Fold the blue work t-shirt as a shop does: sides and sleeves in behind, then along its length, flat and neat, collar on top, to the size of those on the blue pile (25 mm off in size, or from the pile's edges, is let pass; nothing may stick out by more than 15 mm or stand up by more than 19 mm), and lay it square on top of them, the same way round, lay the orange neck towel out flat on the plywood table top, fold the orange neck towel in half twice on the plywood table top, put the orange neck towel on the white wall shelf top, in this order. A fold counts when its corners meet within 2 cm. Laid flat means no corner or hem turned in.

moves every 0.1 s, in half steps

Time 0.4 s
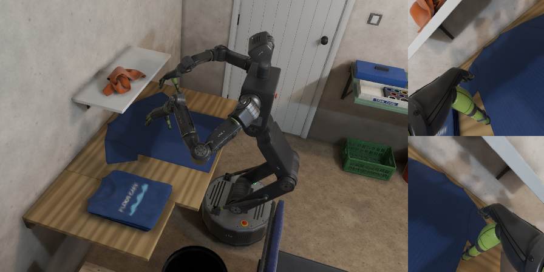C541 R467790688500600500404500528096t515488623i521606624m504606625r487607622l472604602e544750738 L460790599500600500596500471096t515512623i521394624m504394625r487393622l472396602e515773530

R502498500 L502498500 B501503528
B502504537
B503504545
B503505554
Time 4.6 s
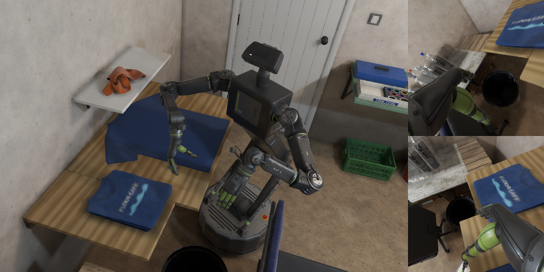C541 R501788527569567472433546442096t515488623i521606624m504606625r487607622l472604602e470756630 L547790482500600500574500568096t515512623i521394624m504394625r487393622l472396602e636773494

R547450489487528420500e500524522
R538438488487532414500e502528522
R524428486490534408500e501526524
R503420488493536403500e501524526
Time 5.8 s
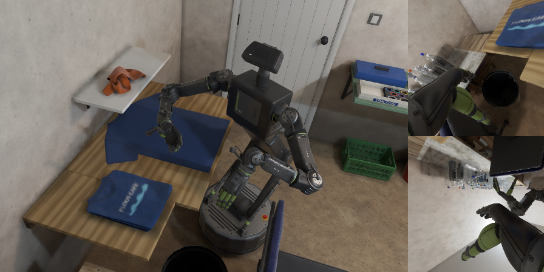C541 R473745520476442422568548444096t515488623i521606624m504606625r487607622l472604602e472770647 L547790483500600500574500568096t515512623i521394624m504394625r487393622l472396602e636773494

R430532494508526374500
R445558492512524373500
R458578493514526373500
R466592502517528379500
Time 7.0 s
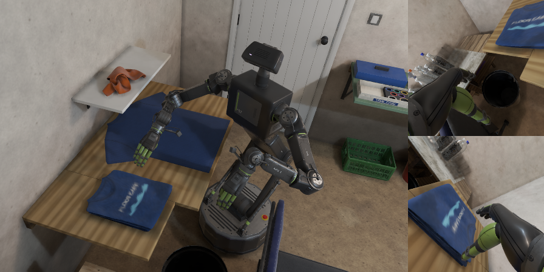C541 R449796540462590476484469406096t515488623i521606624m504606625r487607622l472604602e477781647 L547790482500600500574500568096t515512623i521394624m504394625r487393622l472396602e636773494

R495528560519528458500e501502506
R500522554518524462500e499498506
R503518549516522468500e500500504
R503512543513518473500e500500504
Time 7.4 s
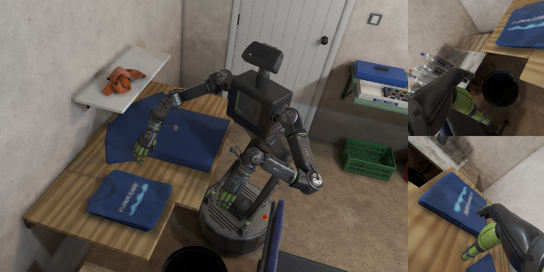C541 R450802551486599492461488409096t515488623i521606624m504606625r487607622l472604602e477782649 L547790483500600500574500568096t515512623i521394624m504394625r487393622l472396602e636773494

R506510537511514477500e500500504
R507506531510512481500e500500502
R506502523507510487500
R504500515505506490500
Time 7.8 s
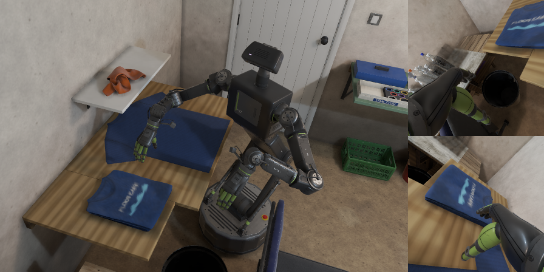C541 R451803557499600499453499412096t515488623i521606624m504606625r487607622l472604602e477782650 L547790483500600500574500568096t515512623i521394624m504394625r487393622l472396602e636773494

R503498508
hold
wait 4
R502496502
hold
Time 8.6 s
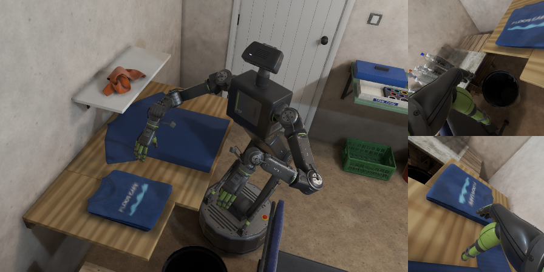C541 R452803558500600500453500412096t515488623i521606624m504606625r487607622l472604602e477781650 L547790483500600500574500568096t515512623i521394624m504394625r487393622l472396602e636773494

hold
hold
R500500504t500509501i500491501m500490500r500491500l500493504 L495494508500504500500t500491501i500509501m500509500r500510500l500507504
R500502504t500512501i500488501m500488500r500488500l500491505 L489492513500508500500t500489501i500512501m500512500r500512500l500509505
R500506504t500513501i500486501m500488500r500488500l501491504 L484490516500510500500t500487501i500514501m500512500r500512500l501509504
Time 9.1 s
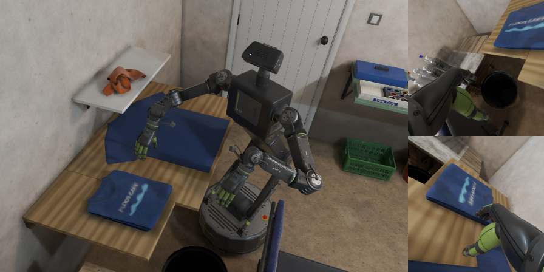C541 R452804558500600500453500412083t515498624i521595625m504596625r488597622l472597606e477781651 L545789484500600500576500565083t515503624i521405625m504403625r487403622l472403606e634773494

R500506504t500512500i500489500m500488500r500488500l501490504 L482490520500512500500t500488500i500511500m500512500r500512500l501510504
R498506504498500500500t500505500i500498500m500499500r500493500l500495502 L479490524500514500500t500488500i500511500m500512500r500512500l500508503
R497508506498498502500t501519500i500491500m500495500r500494500l500495502 L477488526500516500500t500489500i500510500m500512500r500511500l500510502
R497510506t500502500i500500499m500499500r500496500l500496501 L473486529500518500500t500488500i500505500m500503500r500505500l500506500
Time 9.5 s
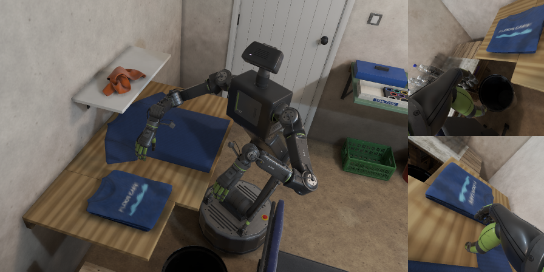C541 R451806559499600499453499411061t516512625i521586626m504590625r488587622l472590609e478782652 L541787489500600500583500556056t515489624i521418626m504418625r488417622l473415610e629774493

R497510506t501518499i500491500m500493500 L470486531500518500500t500497500i500503500m500503500r500503500
R495510506498500500500t499496500i500499500m500496500l500498500 L470486533500520500500t501489499i500507499m500504499l500501500
R493512507i500499500 L468486537500524500500t502476495i500515498m500510499l500501500
R493512507498498502500m500499500 L465486540500526502500t500503500i500499500m500501500
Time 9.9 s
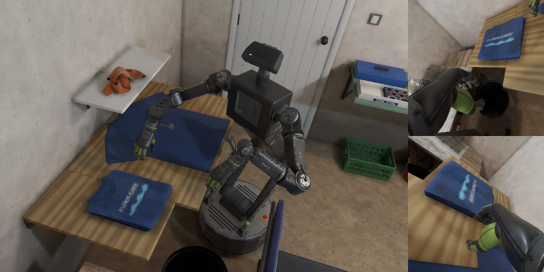C541 R449809560499600498454498411057t515512625i521583625m504585625r488585622l472587609e478783653 L533784496500600500591500541030t516471622i521429624m504424625r488419622l473417609e622774493

R493512507 L465488542500526502500
R491514509498498502500 L465488544500528500500
R491516509 L465488546500530500500
R489516509498498500500 L467488547500532500500
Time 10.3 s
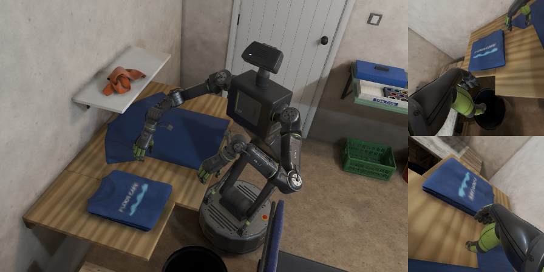C541 R447812561498600497455497411059t515510625i521584625m504585625r488585622l472587609e479784656 L526782506500600500598500521051t515487624i521420625m504420625r488419622l473417609e613774493

R489512509 L471490547500532500500
R489512509498498502500 L472492549500532502500
R489514509 L475494548502532502500
R487512509498498502500 L479494546502532500500
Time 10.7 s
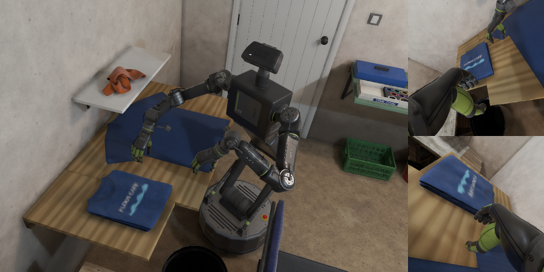C541 R444816563498600496456495410059t515510625i521584625m504585625r488585622l472587609e480785658 L519781516500600500600500496052t515487624i521420625m504420625r488419622l473417609e605774495

R485510508 L483496544500532500500
R487510509498498502500 L485498545500532500500
R487510509 L489498545500532500500
R485510508498498500500 L493500546500534502500
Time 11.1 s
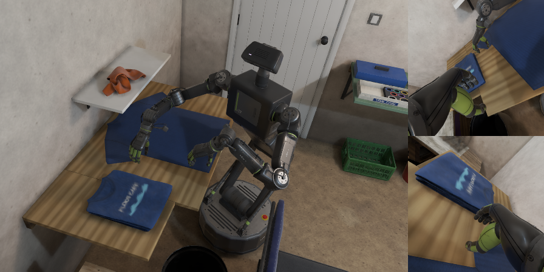C541 R440818565497600494458493410059t515510625i521584625m504585625r488585622l472587609e480785659 L516781526500600500596500472052t515487624i521420625m504420625r488419622l473417609e599774496

R485508506 L495502548500536502500
R487506507498498502500 L497506550502536500500
R485506506 L496508552502536500500
R483506508 L498512554500538500500
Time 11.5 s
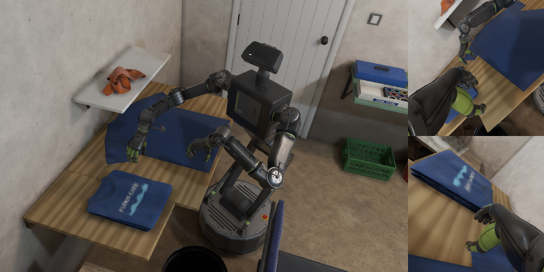C541 R437821566497600493459492409059t515510625i521584625m504585625r488585622l472587609e480785660 L515783537500600500585500447052t515487624i521420625m504420625r488419622l473417609e593775499

R483504506498498500500 L500514552500538500500
R483502506500498500500 L502518553500536500500
R483504506 L502520553500536500500
R481504506502498500500 L503520549502536500500
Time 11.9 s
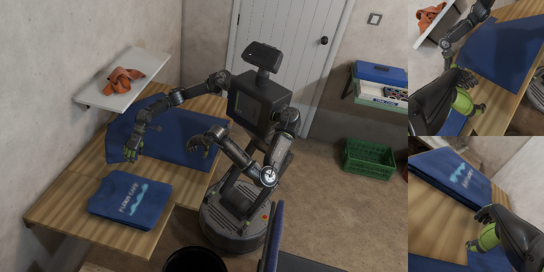C541 R432822568497600493460492409059t515510625i521584625m504585625r488585622l472587609e480785659 L515787548500600499566499425052t515487624i521420625m504420625r488419622l473417609e588777502

R481504508 L505520547502536500500
R479502508502498498500 L505522545500536500500
R477502508 L506524541500536502500
R477502508502498500500 L506524535500536502500
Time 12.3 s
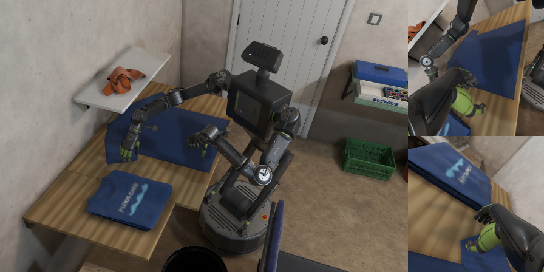C541 R427823569498600494461494408059t515510625i521584625m504585625r488585622l472587609e479784657 L515792557500600500544500410052t515487624i521420625m504420625r488419622l473417609e583780507

R477502510502498500500 L507524531500536500500
R477502510502498500500 L505524527500532500500
R475502509502498500500 L506526523502530500500
R475502509 L508530521500528500500
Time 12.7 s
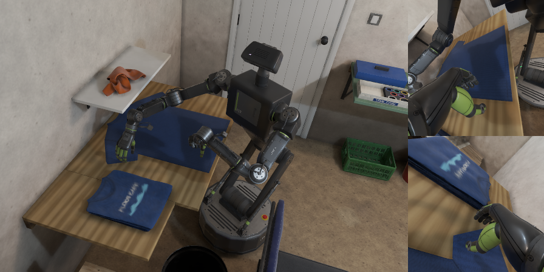C541 R421825571499600496462496407059t515510625i521584625m504585625r488585622l472587609e478783655 L516799563500600500520500402052t515487624i521420625m504420625r488419622l473417609e579782510

R473500507502498500500 L508532521500526500500
R473500509 L506536519500526500500
R473500509502500498500 L506538517500526500500
R475500509502500498500 L506538515500524500500
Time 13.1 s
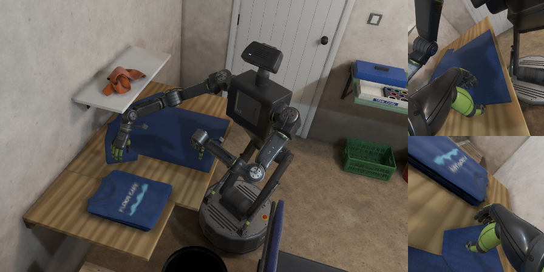C541 R414825573500600497463497407059t515510625i521584625m504585625r488585622l472587609e477781651 L517807567500600500501500400052t515487624i521420625m504420625r488419622l473417609e577784514

R477498510502498500500 L505538513500522500500
R477498510 L505536513500522500500
R477498508502498500500 L505534511500520502500
R481500508 L505534507500518502500
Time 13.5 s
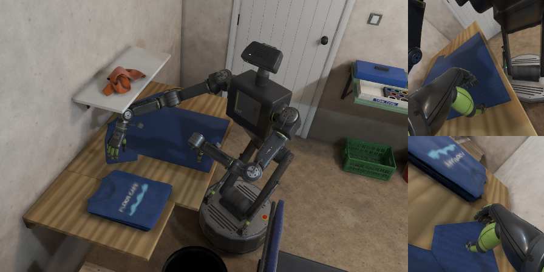C541 R409826575500600499464499407059t515510625i521584625m504585625r488585622l472587609e475778646 L517815569500600500485500401052t515487624i521420625m504420625r488419622l473417609e576787517

R483498506 L506532505500516500500
R485496506 L504528504500514500500
R485496504 L504524504500514500500
R487498505502498500500 L504522502500512500500
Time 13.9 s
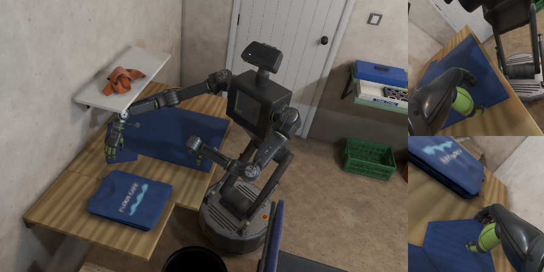C541 R405826577500600499465499406059t515510625i521584625m504585625r488585622l472587609e474776642 L517822570500600500474500403052t515487624i521420625m504420625r488419622l473417609e575788520

R491496505 L504518502500510500500
R494496503 L504514502500508500500
R496496504 L504512502500506500500
L502508500
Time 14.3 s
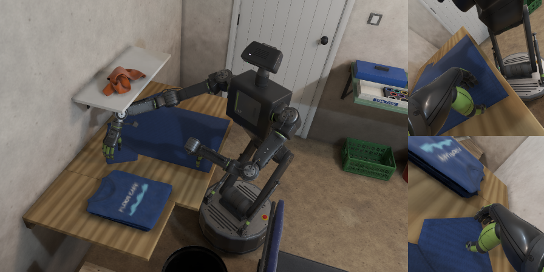C541 R403826577500600500465500406059t515510625i521584625m504585625r488585622l472587609e474773639 L517825570500600500469500405052t515487624i521420625m504420625r488419622l473417609e574789521

R502496502 L502502500500502502500
hold
L504498498500500500500
hold
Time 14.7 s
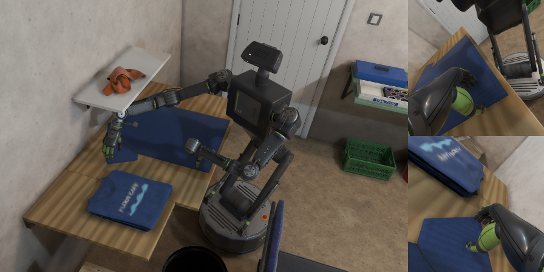C541 R402826577500600500465500406059t515510625i521584625m504585625r488585622l472587609e474773639 L517825570500600500469500405052t515487624i521420625m504420625r488419622l473417609e574789521

hold
L504496500
R506496499 L504494500
L504496498
hold
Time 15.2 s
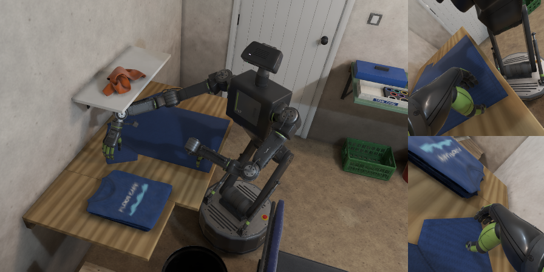C541 R403826577500600500465499406059t515510625i521584625m504585625r488585622l472587609e474773639 L518825570500600500469500405052t515487624i521420625m504420625r488419622l473417609e574789521

hold
hold
R500498498t500504500i500495500m500495500r500495500l500496500 L502502500t500495500i500505500m500505500r500505500l500505500
R498502496500498498500 L502506500500498500500
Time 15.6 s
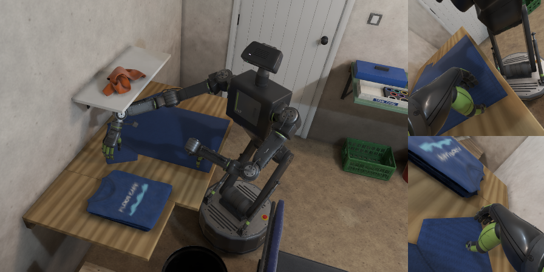C541 R402826577500600500465500406055t515511625i521582625m504582625r488583622l473584609e474773638 L518826570500600500469500405047t515485624i521422625m504422625r488421622l473420609e574789521

R497506492500496498500l500496500 L502510498t500498500i500501500m500500501r500505500
R499508490500496500500t501508499i500496500 L502512496500498500500t500489498i500505499m500502499
R499506490t500500499i500499500 L502510496500496502500t500498500i500501500m500501500l500501500
R503504492502498500500t500499500i500501500e503450440 L502508498t500492499i500506499m500504499
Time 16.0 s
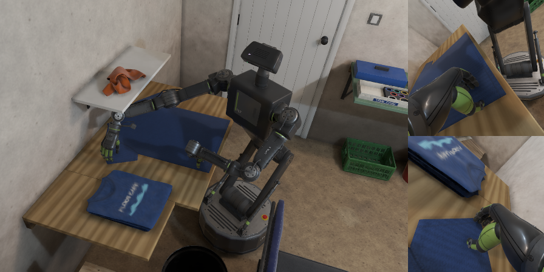C541 R401829575501600500468500405048t515516624i521578625m504580625r488580622l472582609e473768629 L517828570500600500471500404038t515478624i521426625m504425625r488424622l473422609e575790521

Re503460454 Lt500504501i500499501m500501501
R508496501t500499500i500501500 Li500499500
R508498505500500500500 Lm500499500
Li500499500
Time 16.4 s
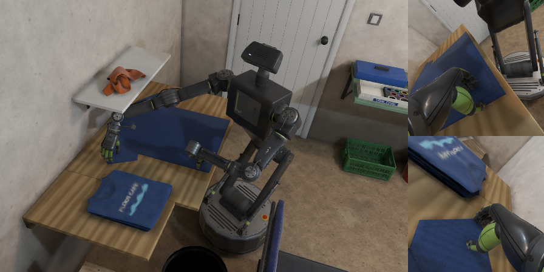C541 R401829575501600500468501405050t515514624i521579625m504580625r488580622l472582609e474762623 L517829570500600500471500404040t515481624i521426625m504425625r488424622l472423609e575791521

L502498500
hold
R508498501 L502500498
R508500501 L502502500
R508502501 L504504500
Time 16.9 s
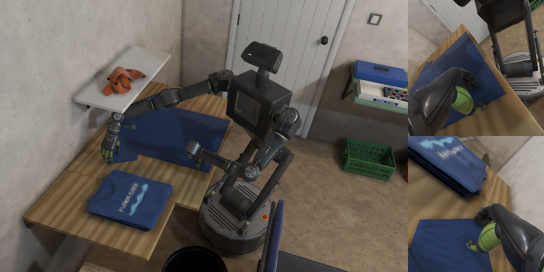C541 R401829575501600501468501405050t515514624i521579625m504580625r488580622l472582609e474762623 L517829569500600500471500404041t515481625i521425625m504425625r488424622l472423609e575791521

R508502501 L504504500
R508500501 L502504500
R508498501 L502504500
hold
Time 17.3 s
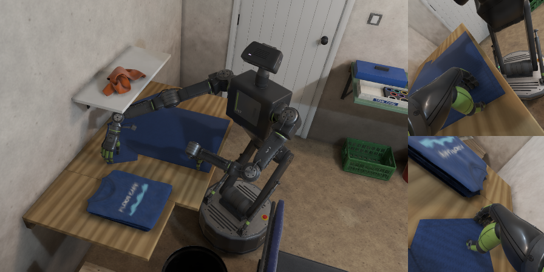C541 R401830575501600501468501405050t515514624i521579625m504580625r488580622l472582609e474763623 L517830570500600500471500404041t515481625i521425625m504425625r488424622l472423609e576791521

hold
hold
R506496501500500502500 L502500500
L502502500
L502502500
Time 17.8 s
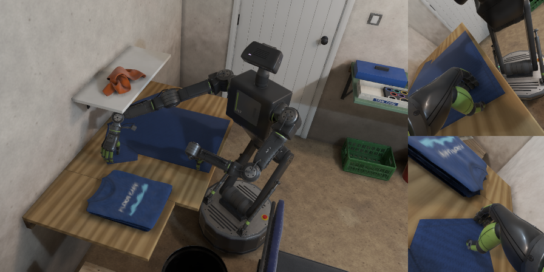C541 R401830574500600500468500405050t515514624i521579625m504580625r488580622l472582609e474762622 L517831570500600500471500404041t515481625i521425625m504425625r488424622l472423609e576791522

hold
R506496503
hold
hold
R496494504502504504500e500536538
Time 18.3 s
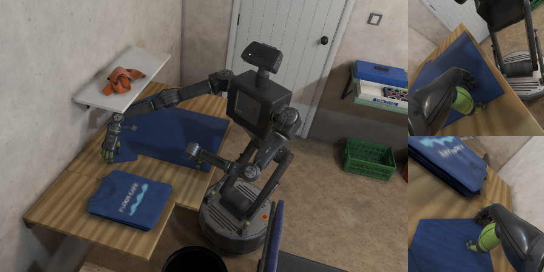C541 R401830575500600500468500405050t515514624i521579625m504580625r488580622l472582609e474761621 L517831570500600500471500404041t515481625i521425625m504425625r488424622l472423609e576791522

R502494504503504508500
R515498506503504508500
R516498502503506510500
R510494497503506510500
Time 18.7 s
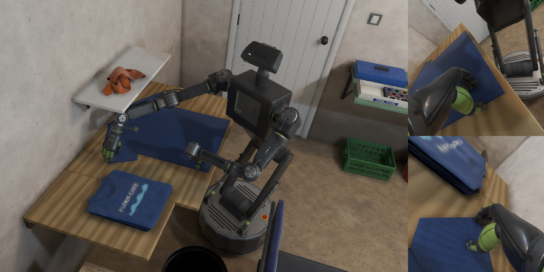C541 R401831576494600503464501407050t515514624i521579625m504580625r488580622l472582609e474774637 L517831570500600500471500404041t515481625i521425625m504425625r488424622l472423609e576791522

R508494497501504508500
R506496499501502506500
hold
hold
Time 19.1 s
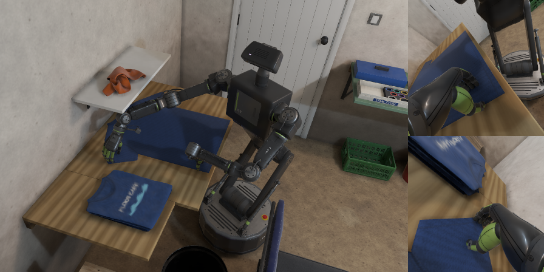C541 R402830575490599504462500407050t515514624i521579625m504580625r488580622l472582609e475776641 L517831570500600500471500404041t515481625i521425625m504425625r488424622l472423609e576791522

hold
R504498498 L504500500
R504502498 L504504500
R504502500
